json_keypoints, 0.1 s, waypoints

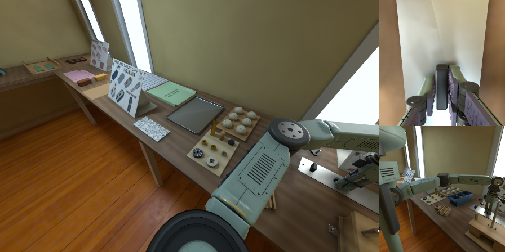R 543 -576 24, 0 0 -100, -82 57 0, 14. Base. Camera 238 12 533, 73 10 -68, 14 -99 0
{"arm": {"points": [542.7, -575.7, 143.9, 557.0, -585.6, 24.0, 529.3, -566.4, 23.8]}, "base": [0.0, 0.0, 0.000]}

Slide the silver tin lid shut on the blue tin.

{"arm": {"points": [542.8, -574.5, 187.7, 551.5, -580.7, 67.7, 534.8, -569.2, 67.7]}, "base": [-0.7, -0.2, 0.000]}
